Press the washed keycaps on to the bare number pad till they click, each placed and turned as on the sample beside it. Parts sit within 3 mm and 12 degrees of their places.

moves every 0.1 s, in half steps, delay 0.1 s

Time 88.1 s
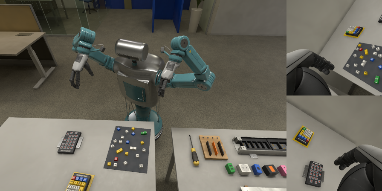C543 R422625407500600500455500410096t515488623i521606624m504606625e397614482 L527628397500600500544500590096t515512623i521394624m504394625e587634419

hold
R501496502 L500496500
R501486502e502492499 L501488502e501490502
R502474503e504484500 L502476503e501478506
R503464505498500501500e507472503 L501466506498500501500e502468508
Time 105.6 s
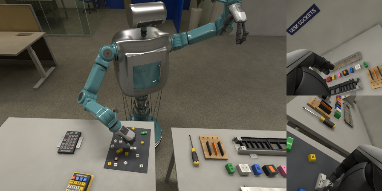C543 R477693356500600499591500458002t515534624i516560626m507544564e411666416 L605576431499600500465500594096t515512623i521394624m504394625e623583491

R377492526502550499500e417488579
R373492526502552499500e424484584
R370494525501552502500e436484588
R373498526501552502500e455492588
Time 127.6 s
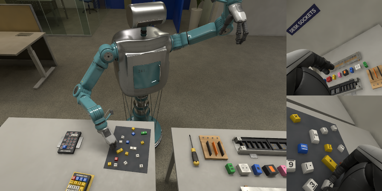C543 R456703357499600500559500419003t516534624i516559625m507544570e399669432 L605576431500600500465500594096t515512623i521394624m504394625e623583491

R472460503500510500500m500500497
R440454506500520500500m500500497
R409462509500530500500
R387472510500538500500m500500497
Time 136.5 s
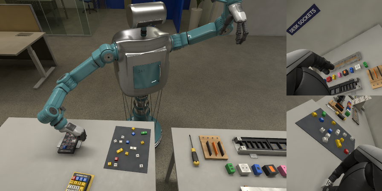C543 R408691362500600499598500483002t516535624i516560625m507545563e381647433 L605576431500600500465500594096t515512623i521394624m504394625e623583491

R421512532503476501500
R438514526501482502500
R464512515501490502500
R487506506
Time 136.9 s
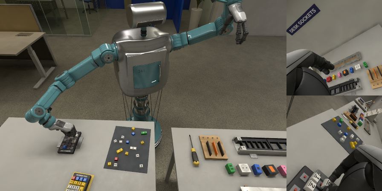C543 R396693367500600499600500496002t516535624i516560625m507545563e380645434 L605576431500600500465500594096t515512623i521394624m504394625e623583491

hold
hold
R497512499t502516494i503484494
R496522500t502518494i503483494
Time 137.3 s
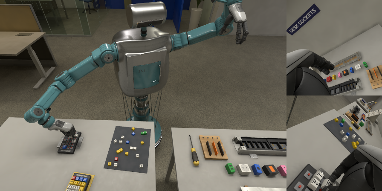C543 R395694367500600500600500496002t516535624i516560625m507545563e380645433 L605576431500600500465500594096t515512623i521394624m504394625e623583491

R497522499
R499516498
R500512500
R500512500i502482493
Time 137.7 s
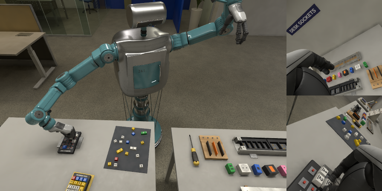C543 R394698367500600500600500496002t516536624i517560626m507545563e381647433 L605576431500600500465500594096t515512623i521394624m504394625e623583491

R500516500
R500520500
R500526500
R500532500
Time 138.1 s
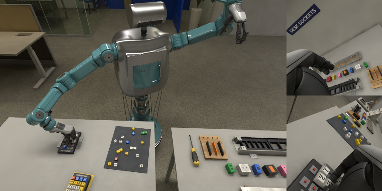C543 R394699367500600499600500496002t516535624i516560625m507545563e381647433 L605576431500600500465500594096t515512623i521394624m504394625e623583491

hold
hold
hold
R499516503
R499502503t500513495i502487495
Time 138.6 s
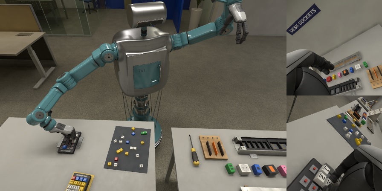C543 R394699367500600499600500496002t516535624i516560625m507545563e381647433 L605576431499600500465500594096t515512623i521394624m504394625e623583491

R500496500t501505499i501495499
R500490500t501500500i500501500
R500474500t501499500i500501500
R504464500t500501500i500499500
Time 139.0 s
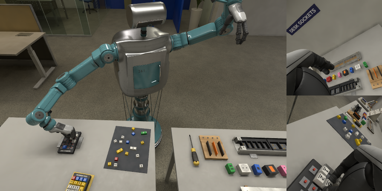C543 R394698367500600500600500496004t516534625i516561625m507545563e380646433 L605576431500600500465500594096t515512623i521394624m504394625e623583491

R526470496t500496500i500503500m500500502
R553480491500502500500t499491500i499509500m500497504
R578488485t499485500i499514500m500500505
R595492482500502500500m500498505
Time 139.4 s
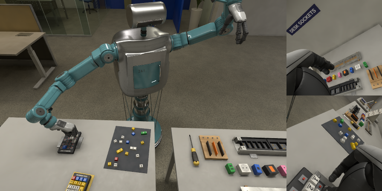C543 R400692366499600500600501496008t516531624i516564625m507544565e380646433 L604576431500600500465500594096t515512623i521394624m504394625e623583491

R608496481500504500500m500500506
R619498479m500500506
R629500478499504498500
R635502476
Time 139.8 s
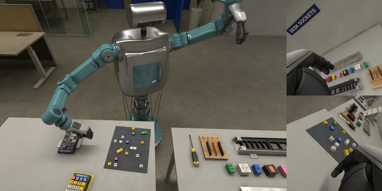C543 R426691361499600500600501493025t515519624i515575625m507543573e387651426 L604576431500600500465500594096t515512623i521394624m504394625e623583491

R635506476499502498500
R635510476501504497500
R631512476
R625514478500504500500
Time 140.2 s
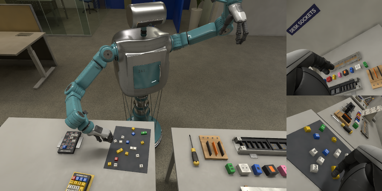C543 R451692357499600500600501491025t515519624i515575625m507544574e398657418 L605576431500600500465500594096t515512623i521394624m504394625e623583491

R612516481
R600518484497502499500
R583518487499502498500
R564518489499502498500
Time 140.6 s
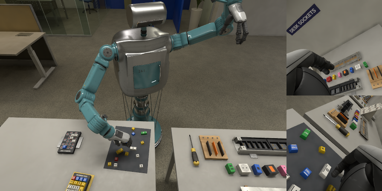C543 R475695352499600500599501489025t515519624i515575625m507544574e414662410 L605576431500600500465500594096t515512623i521394624m504394625e623583491

R535512493
hold
hold
hold
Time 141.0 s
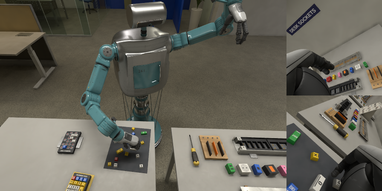C543 R484698351499600500599501488025t515519624i515575625m507544574e421663408 L605576431500600500465500594096t515512623i521394624m504394625e623583491

R500500500
hold
R503504505
R509512515
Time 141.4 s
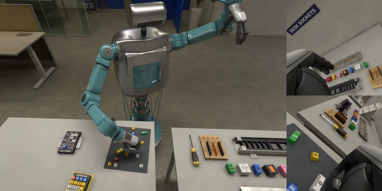C543 R484698351500600500599500488025t515519624i515575625m507544574e421663408 L605576431500600500465500594096t515512623i521394624m504394625e623583491

R509518518
R505520511
R502520503
R502516499
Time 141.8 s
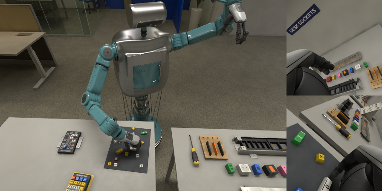C543 R486702354500600500599500488025t515519624i515575625m507544574e420665410 L605576431500600500465500594096t515512623i521394624m504394625e623583491

R500510500t500506500i501495500
hold
Rt500506500i500495500
Rt500502500i500498500
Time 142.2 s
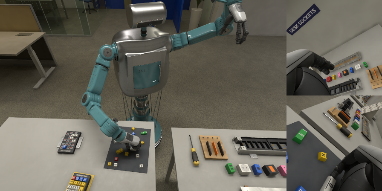C543 R486703354500600500599500488019t515523625i516571625m507544574e421666410 L605576431500600500465500594096t515512623i521394624m504394625e623583491

Rt500504499i500496499
Rt500508498i501492498m500500497
Rt500511497i501488497
Ri501489498m500500497
R500492500t501511498i501489498m500500497
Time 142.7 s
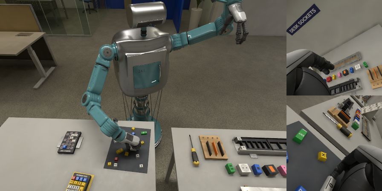C543 R486703354500600500599500488017t515525624i515570625m507544572e421665410 L605576431500600500465500594096t515512623i521394624m504394625e623583491

R500478500m500500497
R488466503m500500497
R463462508m500500497
R437466515500498500500
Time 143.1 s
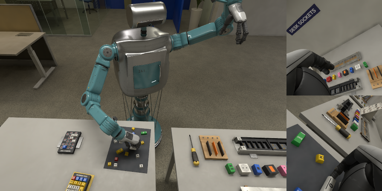C543 R485699354500600500599500488016t515525624i515570625m507544568e419664410 L605576431500600500465500594096t515512623i521394624m504394625e623583491

R417476522m500500497
R401482525500496500500
R387484529
R379486532503496501500m500501498
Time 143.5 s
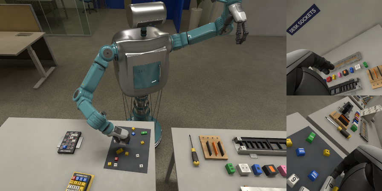C543 R465693359500600499600500490017t515525624i515570625m507544564e401660418 L605576431500600500465500594096t515512623i521394624m504394625e623583491

R373490533e420466558
R368492533500496500500e425464562
R366494535500496500500e434462564
R368498533e448466560
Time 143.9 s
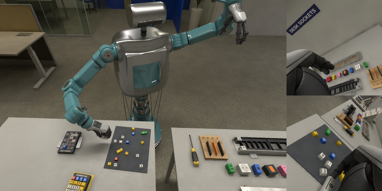C543 R441691365500600499600500492017t515525624i515570625m507545563e388654427 L605576431499600500465500594096t515512623i521394624m504394625e623583491

R373502533501498502500e462476553
R381506531501496502500
R393508528
R407512524503498501500
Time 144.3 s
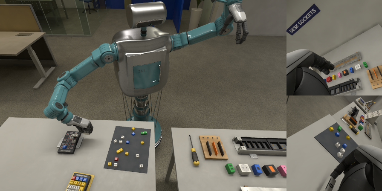C543 R412691373500600499600500495017t515525624i515570625m507545563e379648441 L605576431500600500465500594096t515512623i521394624m504394625e623583491

R424516521
R447516513
R475510506
hold
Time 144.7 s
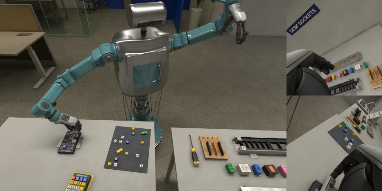C543 R398693376500600500600500496017t515525624i515570625m507545563e378648443 L604576431500600500465500594096t515512623i521394624m504394625e623583491

R501500502501500502500
hold
R500500500
R500506500500496500500t501516496i502484496
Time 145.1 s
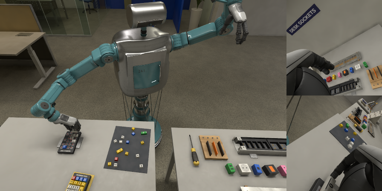C543 R398693377500600500600500496017t515525624i515570625m507545563e378648444 L605576431500600500465500594096t515512623i521394624m504394625e623583491

R498516501500492500500t502517495i503483495
R497522502500492500500t502519495i503482495
R498518501
R500514500
